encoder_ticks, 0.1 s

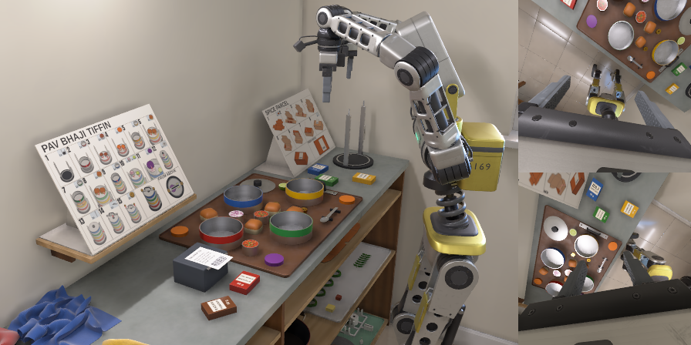R joints -7 136 29 86 134 -105 90, 362 -356 451, 1 -3 -100, -96 -29 0, 62. L joints 158 13 -131 67 -25 106 -142, 388 109 508, 0 0 -100, 0 -100 0, 110. Torso joints 477. Base. Camera 346 1722 928, 13 -91 -38, -99 -14 0
1966,3597,2375,3029,3578,849,3078,62,3850,2191,562,2809,1760,3254,438,110,477,0,0,2048

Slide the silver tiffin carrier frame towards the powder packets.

1980,3574,2322,3033,3542,861,3215,62,3851,2190,562,2810,1760,3254,438,110,477,0,0,2048
